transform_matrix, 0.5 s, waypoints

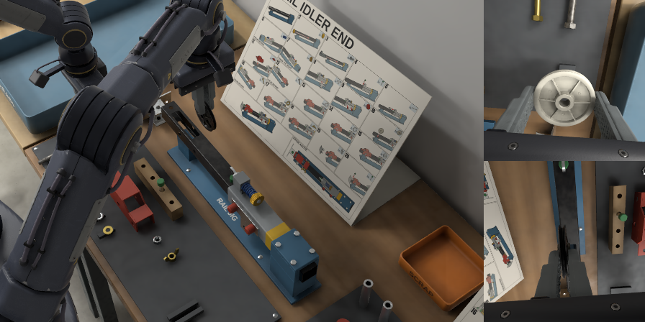R 532 20 201, 2 0 -100, -100 1 -2, 8. L 390 232 84, 0 0 -100, -1 100 0, 64. Base. Camera 54 -800 1206, 36 52 -78, 82 -57 0
right matrix: -0.010 -1.000 0.020 0.532 -1.000 0.010 -0.002 0.020 0.002 -0.020 -1.000 0.201; gripper: 0.008
left matrix: -1.000 -0.006 -0.001 0.390 -0.006 1.000 -0.001 0.232 0.001 -0.001 -1.000 0.084; gripper: 0.064
base: 0.000 0.000 0.000

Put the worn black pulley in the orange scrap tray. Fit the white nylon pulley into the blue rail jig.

right matrix: -0.181 -0.959 0.216 0.601 -0.983 0.170 -0.069 -0.121 0.029 -0.225 -0.974 0.206; gripper: 0.000
left matrix: -0.873 -0.041 0.486 0.410 -0.012 0.998 0.063 0.194 -0.487 0.050 -0.872 0.157; gripper: 0.054
